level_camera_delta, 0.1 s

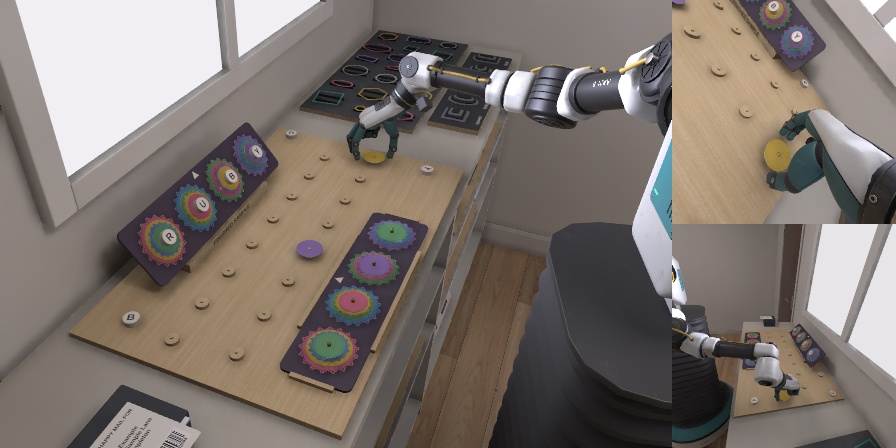R 105 724 1219, -1 100 0, -100 -1 -5, 61, tips 15 9 124, 24 85 125, 6 85 125, -10 40 66, -22 39 60. Base. Camera 756, 1 61 79, 100 -2 0

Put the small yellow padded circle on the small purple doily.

R501499499500500500501t500500500i500500500m500500500r500500500l501500499 B500500500
